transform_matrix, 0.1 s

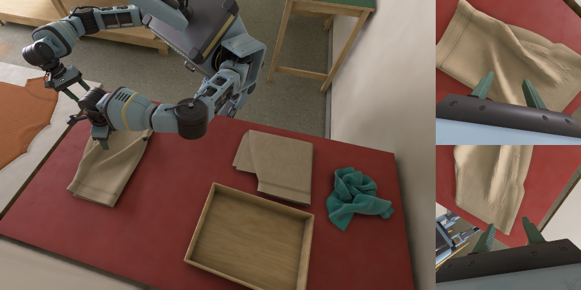R 574 -164 127, -19 28 -94, 89 -35 -28, 58. L 609 83 107, 18 -13 -97, -60 -80 0, 61. Base. Camera 616 723 833, -35 -39 -85, -74 68 0
right matrix: 0.405 0.894 -0.190 0.574 0.896 -0.346 0.278 -0.164 0.183 -0.283 -0.942 0.127; gripper: 0.058
left matrix: 0.779 -0.600 0.181 0.609 -0.585 -0.800 -0.133 0.083 0.224 -0.002 -0.974 0.107; gripper: 0.061
base: 0.000 0.000 0.000

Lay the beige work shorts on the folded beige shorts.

right matrix: 0.296 0.939 -0.177 0.580 0.935 -0.247 0.252 -0.155 0.193 -0.240 -0.951 0.125
left matrix: 0.761 -0.629 0.158 0.599 -0.617 -0.777 -0.122 0.089 0.200 -0.005 -0.980 0.105
